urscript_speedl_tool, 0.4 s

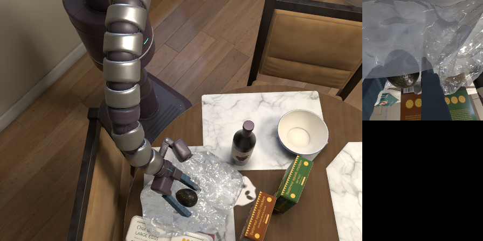R -32 1205 273, 56 80 -20, 34 -1 94, 80. Camera 1229, -6 91 41, 100 7 0

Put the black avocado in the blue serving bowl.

speedl(in_tool([0.000, -0.018, -0.001, 0.00, 0.00, 0.00]), a=5)
rq_move(123)
